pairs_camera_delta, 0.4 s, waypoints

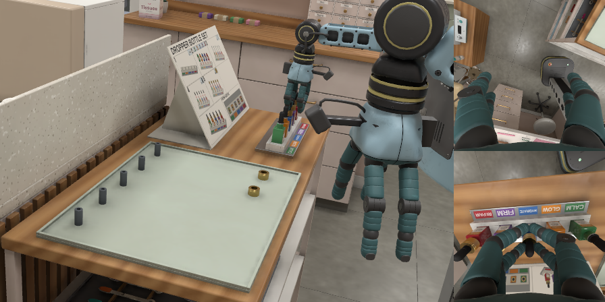R 200 -131 1689, -13 91 39, -35 32 -88, 0, tips 19 -7 131, 19 7 131, -19 13 132, -19 -13 132. L 161 75 656, -10 92 38, -6 -38 92, 112, tips 19 66 131, 19 -66 131, -19 -66 131, -19 66 131. Base. Camera 1459, 10 -92 -38

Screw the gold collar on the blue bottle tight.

R: position x=-12 y=+13 z=-8 rotation rx=-7.0 ry=+52.7 rz=+20.6 thumb thumb_x=+0 thumb_y=+1 thumb_z=-1 index index_x=+0 index_y=-1 index_z=+0 middle middle_x=+0 middle_y=-8 middle_z=-2 ring ring_x=+0 ring_y=+8 ring_z=+0 | L: position x=+0 y=-1 z=+1 rotation rx=-0.1 ry=+0.0 rz=-0.1 | base forward=+0 left=+0 turn_left=+0.0
